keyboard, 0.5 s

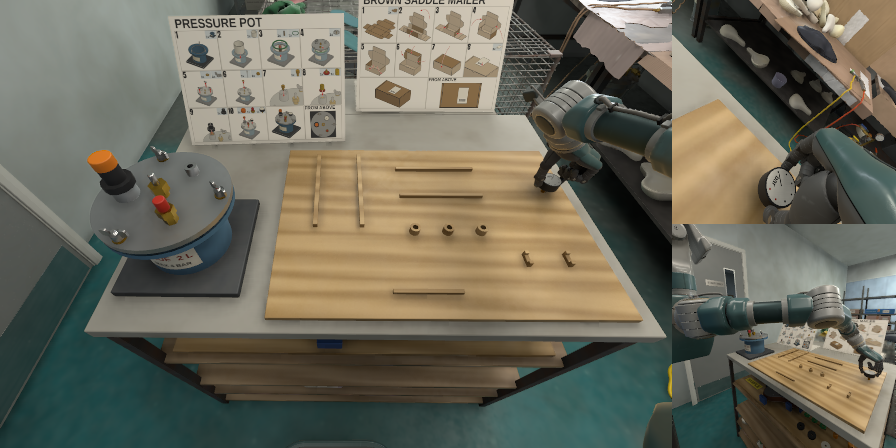R 482 490 510, -1 100 0, 98 0 20, 26, tips 15 18 124, 15 75 125, 6 44 74, -10 40 66, -22 39 59. Base. Head 0 52. Camera 541, 0 79 62, 100 0 0

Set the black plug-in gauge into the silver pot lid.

> x17 thumb 1 17 -3 index 2 -16 -3 middle 0 1 -5 ring 0 0 -5 little 1 1 -4
